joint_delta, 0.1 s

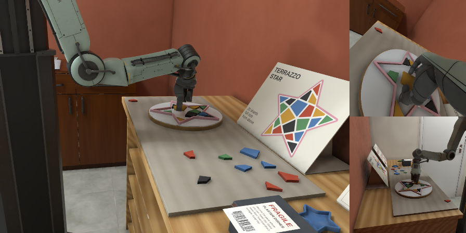R joints -64 12 90 32 -83 -59, 194 507 53, 0 0 -100, -57 82 0, 23, tips 23 27 129, 23 85 131, 8 54 76, -13 51 67. Torso joints 784. Base. Camera 854 -368 409, -58 74 -34, 77 63 7

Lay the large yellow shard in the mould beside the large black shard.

R501500493502503492485t500505499i501495498m500500500r500500500 B500500500
